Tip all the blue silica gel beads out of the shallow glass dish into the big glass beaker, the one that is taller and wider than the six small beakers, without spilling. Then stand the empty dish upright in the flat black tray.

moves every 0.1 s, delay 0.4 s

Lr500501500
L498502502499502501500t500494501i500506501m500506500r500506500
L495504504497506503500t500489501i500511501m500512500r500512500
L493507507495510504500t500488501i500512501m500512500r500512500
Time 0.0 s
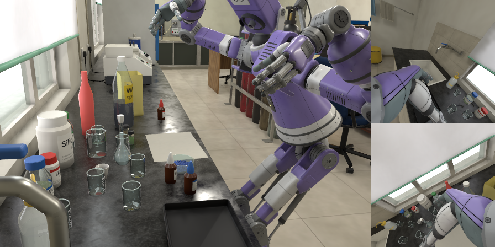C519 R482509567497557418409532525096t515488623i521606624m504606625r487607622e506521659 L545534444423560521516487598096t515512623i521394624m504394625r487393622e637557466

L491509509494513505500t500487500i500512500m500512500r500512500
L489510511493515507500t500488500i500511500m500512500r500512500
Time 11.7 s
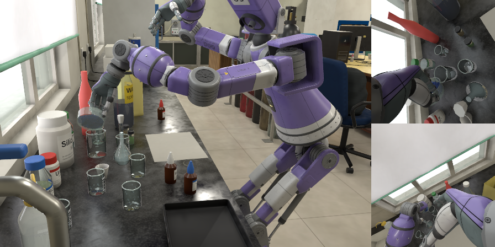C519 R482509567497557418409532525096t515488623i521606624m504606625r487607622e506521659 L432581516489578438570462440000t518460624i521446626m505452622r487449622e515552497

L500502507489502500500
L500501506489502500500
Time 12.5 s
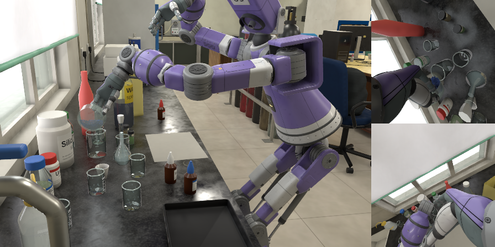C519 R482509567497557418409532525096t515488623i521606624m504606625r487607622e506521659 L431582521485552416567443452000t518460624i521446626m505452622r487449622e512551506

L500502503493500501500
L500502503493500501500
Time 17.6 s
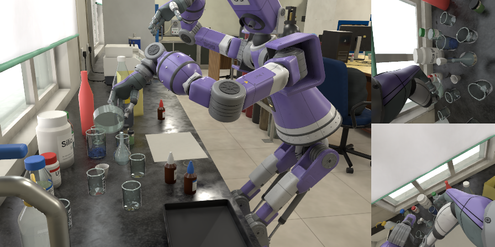C519 R482509567497557418409532525096t515488623i521606624m504606625r487607622e506521659 L457576488497572430595481476000t518460624i521446626m505452622r487449622e537558467

L533513464513489509500
L534514463512489510500
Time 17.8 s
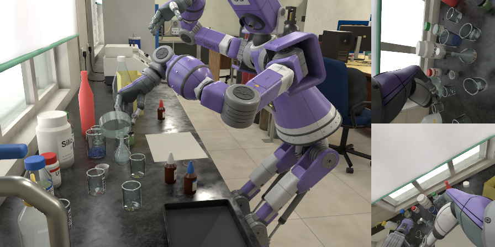C519 R482509567497557418409532525096t515488623i521606624m504606625r487607622e506521659 L462578483497577436597488481000t518460624i521446626m505452622r487449622e541559463

L534514464512490509500
L534514464512490509500
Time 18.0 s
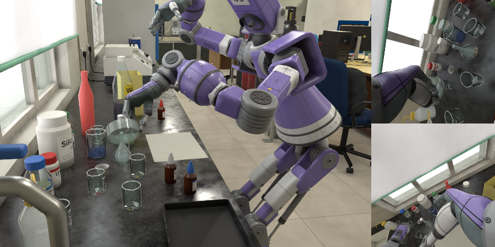C519 R482509567497557418409532525096t515488623i521606624m504606625r487607622e506521659 L471581474496583445599498490000t518460624i521446626m505452622r487449622e557560454

L534514463512489509500
L535514462512489509500
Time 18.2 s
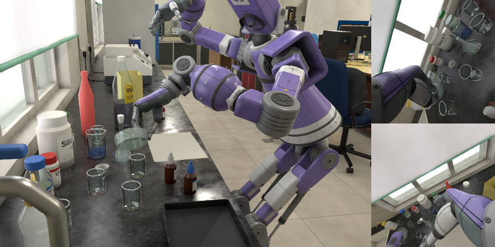C519 R482509567497557418409532525096t515488623i521606624m504606625r487607622e506521659 L478585467494588453600506499000t518460624i521446626m505452622r487449622e571557449

L535513463513489510500e543444505
L535513464513490510500e535456509
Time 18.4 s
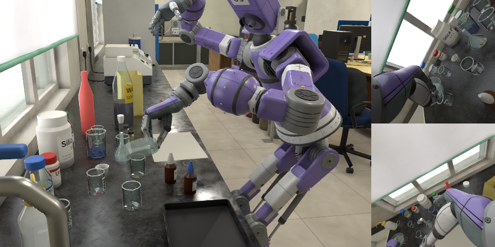C519 R482509567497557418409532525096t515488623i521606624m504606625r487607622e506521659 L485588459491591460599513507000t518460624i521446626m505452622r487449622e584550446

L535514462513489510500
L536516462513489509500
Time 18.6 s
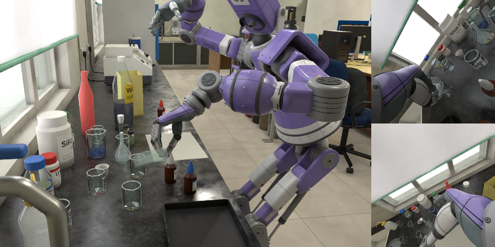C519 R482509567497557418409532525096t515488623i521606624m504606625r487607622e506521659 L490590454489593466598517514000t518460624i521446626m505452622r487449622e590544445

L535517464513490509500
L534519466512490509500
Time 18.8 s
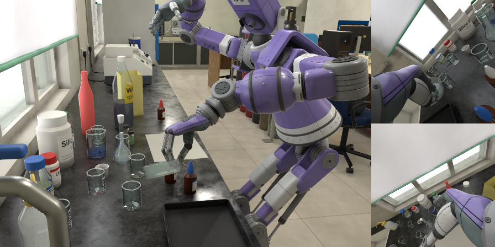C519 R482509567497557418409532525096t515488623i521606624m504606625r487607622e506521659 L500594444483595475594523526000t518460624i521446626m505452622r487449622e603528447

L527526473511490508500
L520532480509492506500
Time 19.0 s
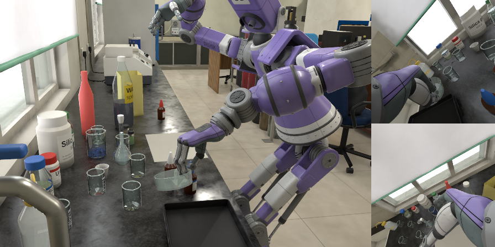C519 R482509567497557418409532525096t515488623i521606624m504606625r487607622e506521659 L505596438479596481591526533000t518460624i521446626m505452622r487449622e606525448

L512532489506495504500
L506528495504496503500
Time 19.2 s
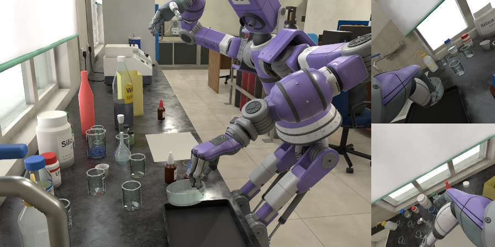C519 R482509567497557418409532525096t515488623i521606624m504606625r487607622e506521659 L514601429472596490585529545000t518460624i521446626m505452622r487449622e613524451

L502521499
L501514500501499501500
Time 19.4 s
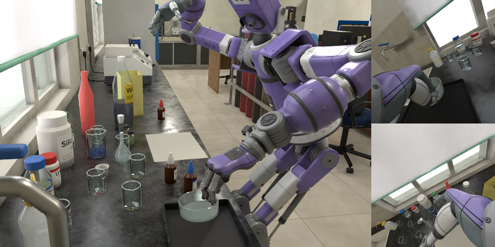C519 R482509567497557418409532525096t515488623i521606624m504606625r487607622e506521659 L520607423467594496579530553000t518460624i521446626m505452622r487449622e616530451

L501507500
hold
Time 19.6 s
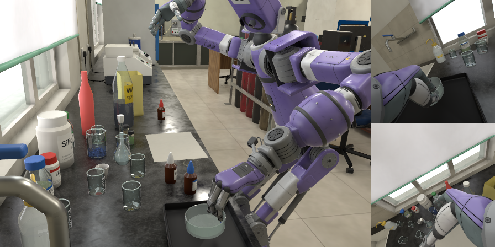C519 R482509567497557418409532525096t515488623i521606624m504606625r487607622e506521659 L522614421464593498577530556000t518460624i521446626m505452622r487449622e617536451

hold
hold
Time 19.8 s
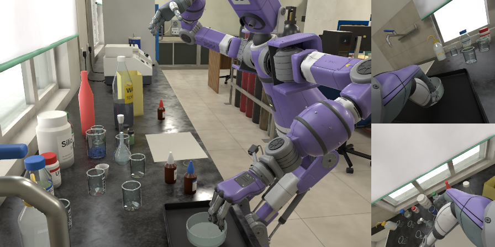C519 R482509567497557418409532525096t515488623i521606624m504606625r487607622e506521659 L522618421464593499576530558000t518460624i521446626m505452622r487449622e617539451

hold
hold
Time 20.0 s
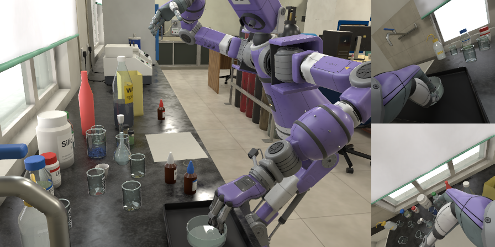C519 R482509567497557418409532525096t515488623i521606624m504606625r487607622e506521659 L522619421463593499576530558000t518460624i521446626m505452622r487450622e617539451

Li497525488
Lt502469483i498522489m500503498r501503498
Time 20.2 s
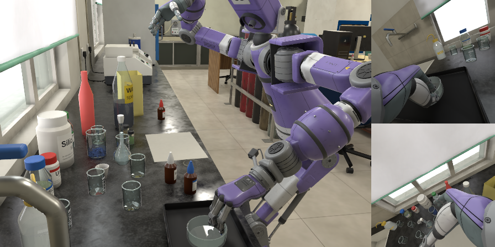C519 R482509567497557418409532525096t515488623i521606624m504606625r487607622e506521659 L522619421463593499576530558000t518460624i521446626m505452622r487450622e617539451

Lt499487494i499507496m500494501r500496500
Lt497506500i500491500m499487503r501487500
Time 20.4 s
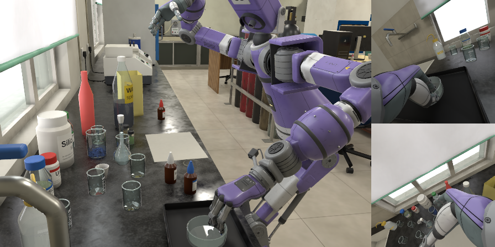C519 R482509567497557418409532525096t515488623i521606624m504606625r487607622e506521659 L522619421463593499576530558000t518460624i521446626m505452622r487450622e617539451

Lt497512501i500490499m499486503r500491500
Lt497514501i500489499m499489502r500494499
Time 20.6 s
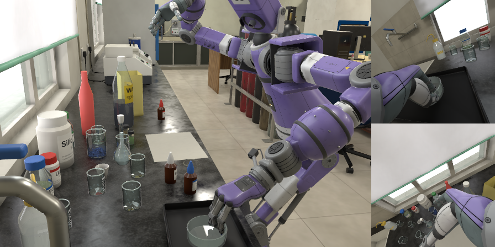C519 R482509567497557418409532525096t515488623i521606624m504606625r487607622e506521659 L522619421463593499576530558000t518460624i521446627m505452622r487450622e617539451

Lt499508501i500495499r500495500
Lt500502500i500499500
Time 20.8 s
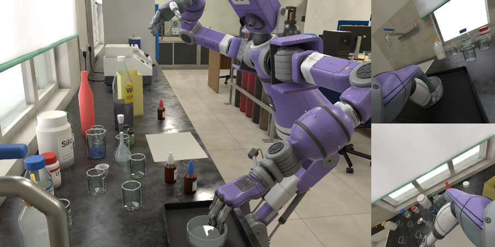C519 R482509567497557418409532525096t515488623i521606624m504606625r487607622e506521659 L522619421463593499576530558000t518460623i521445626m505450622r487448622e617539451

hold
L500499500
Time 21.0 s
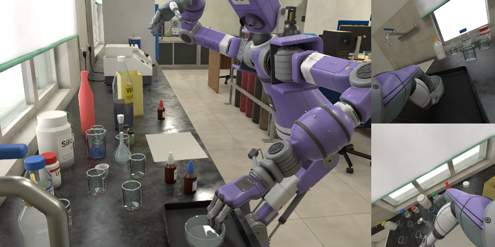C519 R482509567497557418409532525096t515488623i521606624m504606625r487607622e506521659 L522619421463593499576530558014t515467624i521438626m505438625r487439622e617539451

L500498500
L500498500
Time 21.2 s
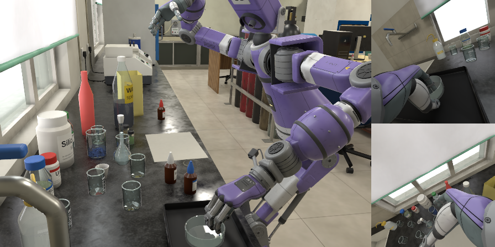C519 R482509567497557418409532525096t515488623i521606624m504606625r487607622e506521659 L522619421463593499576530558023t515472624i521434625m504435625r487436621e617539451

hold
hold
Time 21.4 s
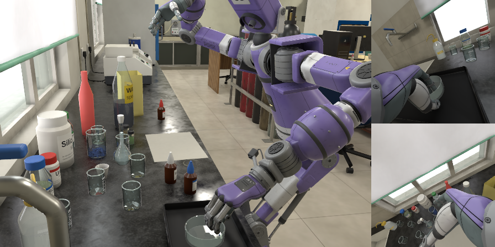C519 R482509567497557418409532525096t515488623i521606624m504606625r487607622e506521659 L522619421463593499576530558022t515472624i521435625m504435625r487435622e617539451

L499499502499500502500
L498498505498500505500t500497500i500503500m500503500r500503500
